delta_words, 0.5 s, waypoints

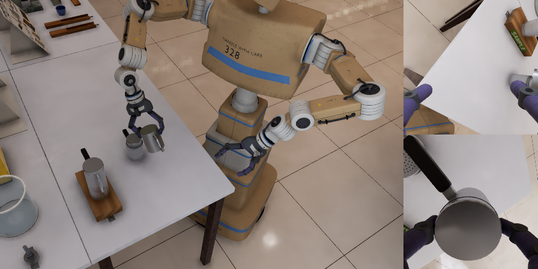R -118 993 894, 33 93 -19, 94 -33 1, 61, tips 0 -41 146, 0 36 146. L 170 987 759, -61 79 -5, -78 -59 23, 92, tips 0 55 146, 0 -54 147. Base. Camera 1965, 5 74 67, 100 -7 0

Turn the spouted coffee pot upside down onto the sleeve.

R left 72 down 9 away 30 tipaway 12 cw 8 tipleft 18 close 15t500523496i500466490 L right 7 up 1 near 5 tipnear 26 cw 20 tipright 21 open 1t500500500i500500500 B500500500
